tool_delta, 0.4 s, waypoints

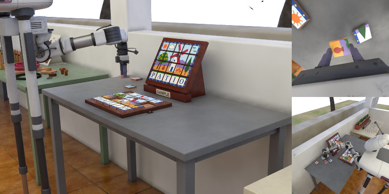R -149 441 2264, 1 100 0, 33 0 -94, 55. Base. Camera 512, -1 25 97, 100 3 0

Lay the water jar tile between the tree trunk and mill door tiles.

R461596499500500446495
